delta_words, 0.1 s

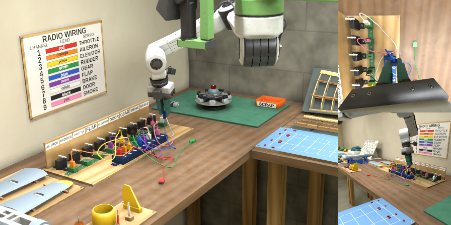R -38 619 1933, 11 96 24, 92 -1 -40, 17. Base. Camera 756, -1 31 95, 100 3 0

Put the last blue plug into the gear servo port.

R left 46 down 9 away 28 tipaway 16 cw 6 tipright 8 close 17 B500500500
